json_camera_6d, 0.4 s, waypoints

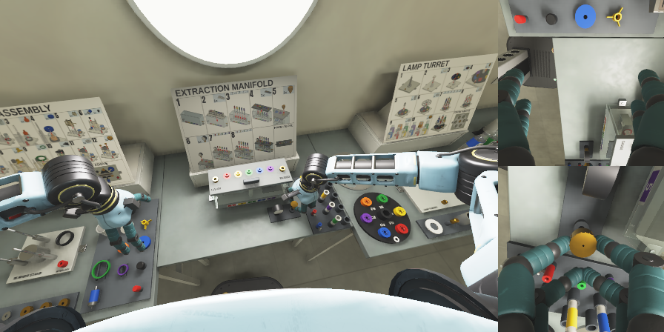R 185 135 700, 0 57 82, -44 -74 51, 18, tips 19 -15 131, 19 19 132, -19 7 127, -19 -4 127. L -297 150 502, 0 57 82, -19 -81 56, 112, tips 19 66 131, 19 -66 131, -19 -66 131, -19 66 131. Base. Head -5 55. Camera 717, 0 -57 -82
{"right": {"position": [0.185, 0.135, 0.700], "rotation": [-0.899, 0.358, -0.252, -0.438, -0.739, 0.512], "gripper": 0.018, "thumb": [0.019, -0.015, 0.131], "index": [0.019, 0.019, 0.132], "middle": [-0.019, 0.007, 0.127], "ring": [-0.019, -0.004, 0.127]}, "left": {"position": [-0.297, 0.150, 0.502], "rotation": [-0.982, 0.157, -0.103, -0.188, -0.808, 0.559], "gripper": 0.112, "thumb": [0.019, 0.066, 0.131], "index": [0.019, -0.066, 0.131], "middle": [-0.019, -0.066, 0.131], "ring": [-0.019, 0.066, 0.131]}, "base": [0.000, 0.000, 0.000], "head": [-0.089, 0.961]}

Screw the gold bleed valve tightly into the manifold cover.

{"right": {"position": [0.177, 0.069, 0.636], "rotation": [-0.916, 0.328, -0.230, -0.401, -0.749, 0.527], "gripper": 0.004, "thumb": [0.019, 0.001, 0.123], "index": [0.019, -0.009, 0.119], "middle": [-0.019, -0.005, 0.121], "ring": [-0.019, 0.008, 0.119]}, "left": {"position": [-0.297, 0.150, 0.501], "rotation": [-0.982, 0.156, -0.104, -0.188, -0.808, 0.558], "gripper": 0.112, "thumb": [0.019, 0.066, 0.132], "index": [0.019, -0.065, 0.132], "middle": [-0.019, -0.065, 0.132], "ring": [-0.019, 0.066, 0.131]}, "base": [0.000, 0.000, 0.000], "head": [-0.092, 0.960]}
